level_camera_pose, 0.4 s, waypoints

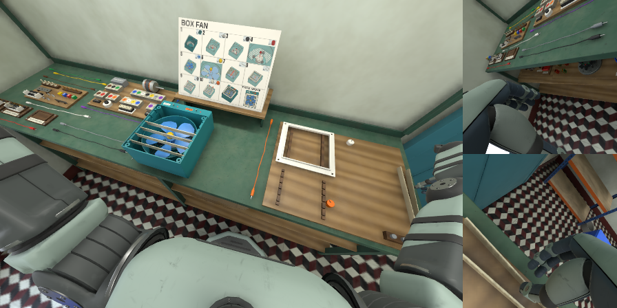R 725 579 215, -22 97 10, 90 24 -35, 16, tips 13 25 104, 20 54 105, 5 54 106, -8 34 55. L -553 469 149, 0 100 0, 62 0 -79, 81, tips 13 10 103, 18 -89 104, 3 -89 105, -11 -90 102. Base. Head 13 57. Camera 639, 0 84 54, 100 0 0
R681645304478597510590524465016t500500500i500500500m500500500r500500500 L362617287500600500562500421081t500500500i500500500m500500500r500500500 B500500500 E500500

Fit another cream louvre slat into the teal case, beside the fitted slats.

R681652302479597510590524463016 E499500
